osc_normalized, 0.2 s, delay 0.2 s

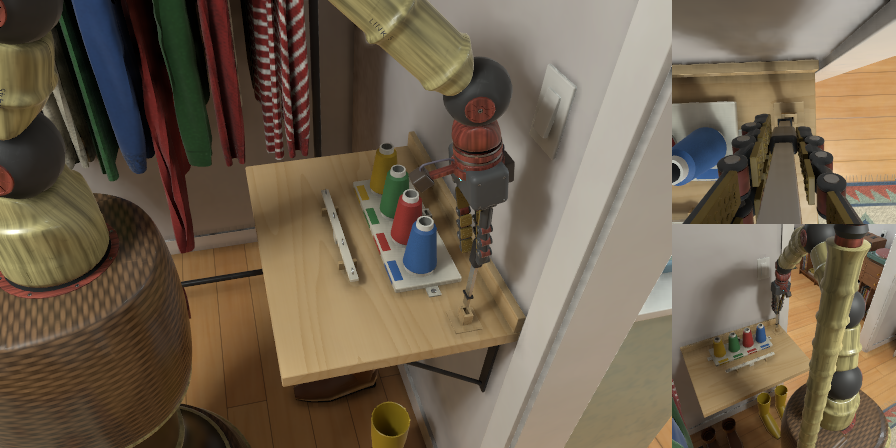R 654 -220 177, 18 -2 -98, -15 -99 0, 21. Base. Camera 221 -722 786, 27 69 -67, 93 -37 0

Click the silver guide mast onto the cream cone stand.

[0.062, 0.273, 0.041, -0.008, 0.000, -0.004, 0.84, 0.000, 0.000, 0.000]
